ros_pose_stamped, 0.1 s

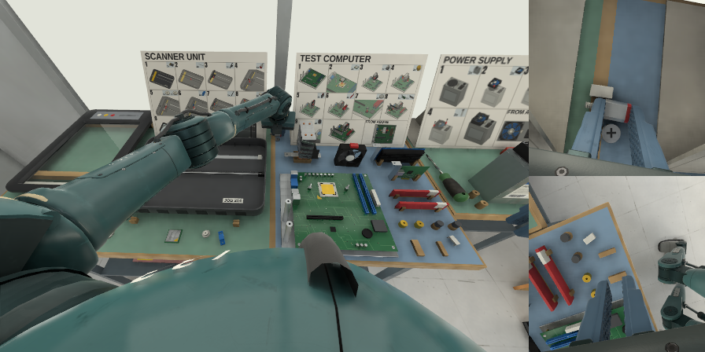R 358 -378 182, 0 0 -100, -100 -6 0, 13. L 716 115 22, 46 5 -89, 11 -99 1, 25. Base. Head 14 50. Camera 104 18 495, 62 15 -77, 24 -97 0
right_pose: {position: {x: 0.3584, y: -0.3777, z: 0.1818}, orientation: {x: 0.729, y: -0.684, z: 0.001, w: 0.002}}
right_gripper: {position: 0.0130}
left_pose: {position: {x: 0.7159, y: 0.1149, z: 0.0218}, orientation: {x: -0.970, y: -0.056, z: -0.238, w: 0.010}}
left_gripper: {position: 0.0248}
base: {forward: 0.0000, left: 0.0000, turn_left: 0.000}
head: {pan: 0.243, tilt: 0.874}

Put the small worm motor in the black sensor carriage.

right_pose: {position: {x: 0.3584, y: -0.3777, z: 0.1818}, orientation: {x: 0.730, y: -0.684, z: 0.001, w: 0.001}}
left_pose: {position: {x: 0.7065, y: 0.1139, z: 0.0413}, orientation: {x: -0.969, y: -0.056, z: -0.239, w: 0.010}}
left_gripper: {position: 0.0003}
base: {forward: 0.0000, left: -0.0001, turn_left: 0.000}
head: {pan: 0.242, tilt: 0.871}
